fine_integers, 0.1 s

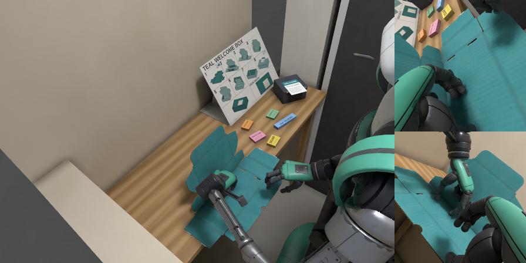R 276 38 56, 45 20 -87, 80 33 49, 40, tips 15 19 124, 24 74 125, 7 74 125, -10 40 66, -21 39 60. L 428 122 18, 12 0 -99, -4 100 -1, 50, tips 15 -14 125, 24 -78 125, 6 -80 126, -10 -40 66, -21 -39 60. Base. Camera 108 590 910, 47 -54 -70, -82 -55 -13
27609,3773,5609,15480,23264,6191,3988,1504,1940,12422,2351,7409,12513,651,7445,12513,-984,4013,6623,-2082,3925,5976,42798,12169,1821,-677,30203,-104,4975,1458,-1430,12471,2370,-7842,12514,614,-7967,12553,-998,-4009,6570,-2144,-3917,5997,0,0,0

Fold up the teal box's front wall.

27775,4001,2482,15491,23282,6168,3991,1521,1877,12399,2368,7402,12527,654,7517,12487,-1013,4016,6682,-2106,3872,5905,42730,12297,852,-746,30252,-27,5051,1633,-1489,12509,2370,-8242,12614,616,-7950,12549,-1002,-4015,6561,-2118,-3918,6012,1,2,0
